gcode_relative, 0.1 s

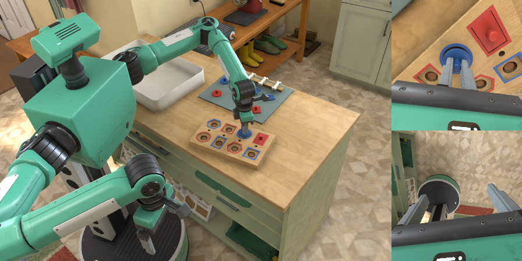R 523 -335 1133, 0 0 -100, 0 -100 0, 110. L 533 327 880, 0 0 -100, 52 -85 0, 14. Base. Camera 850 -692 1882, -35 65 -68, 92 39 -10

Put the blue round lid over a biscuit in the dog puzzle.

T2 G91 G1 X0.0 Y0.0 Z0.0 A0.0 B0.0 C0.0 S9.6
